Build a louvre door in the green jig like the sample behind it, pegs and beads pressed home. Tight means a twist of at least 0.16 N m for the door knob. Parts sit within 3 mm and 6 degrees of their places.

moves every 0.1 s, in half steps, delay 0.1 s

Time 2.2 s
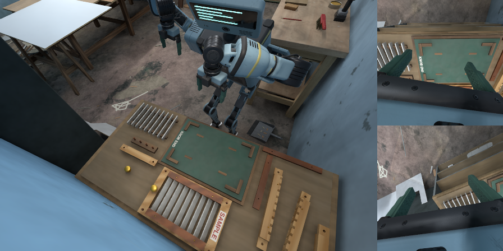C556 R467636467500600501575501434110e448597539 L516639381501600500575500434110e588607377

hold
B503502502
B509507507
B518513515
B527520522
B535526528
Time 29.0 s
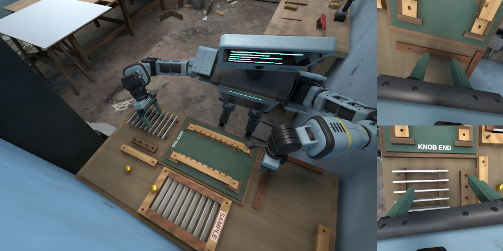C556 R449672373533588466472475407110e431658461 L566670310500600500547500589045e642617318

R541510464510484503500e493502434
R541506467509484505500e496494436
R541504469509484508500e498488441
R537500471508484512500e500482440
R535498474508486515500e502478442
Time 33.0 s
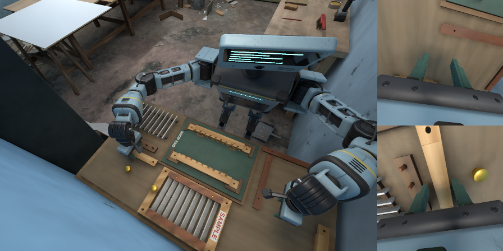C556 R423692338499600500456500410048e436646414 L570670270501600500547500589045e632624314

R500522497500502500500
R500512500
R500504500
hold
hold
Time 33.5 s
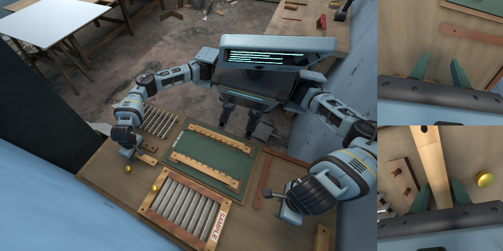C556 R423697338499600501455500410048e436648413 L570670270501600500546500589045e632624314

R500500500500500500460
R500500500500500500460
R500500500500500500462
hold
R500494500
R500482500
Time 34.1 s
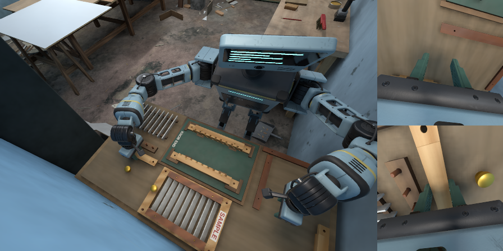C556 R423697338499600501455500410033e436648413 L570670270501600500546500589045e632624314

R510468498500504500500
R524456496501512498500 L500500500
R552450491501522498500e505470494
R584452487501532498500e507472488
R608458483503538500500e512480479
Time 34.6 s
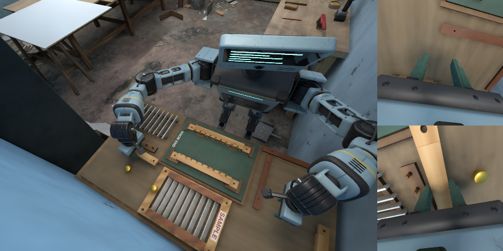C556 R429689337500600501447501415033e437644412 L570670270501600500546500589045e632624314

R616468483504540498500e516484472
R619478482503542497500e518486469 Le499494502
R622482482501544498500e522486461
R619486482501544498500e526488457
R622490482503544497500e530488455
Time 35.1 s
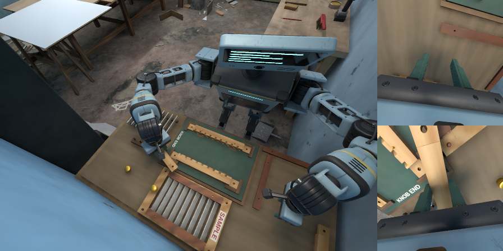C556 R460680333501600503420502441033e441639405 L570670270501600500546500589045e632623314

R622492482501544496500e533486454
R620496481503546497500
R620498481503546497500
R622500482500544497500
R620500481500544497500
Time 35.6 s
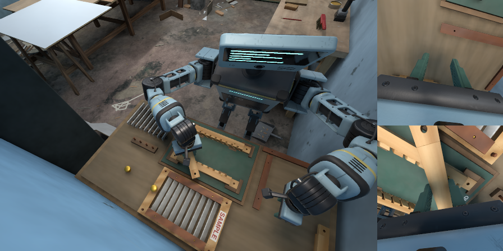C556 R493679328504600504402505479033e451636391 L570670270501600500546500589045e632623314

R620504481500544497500
R620508481500544497500
R622510482500544497500e568490453
R620514481501542496500e575490454
R616520480500540497500 L500500500
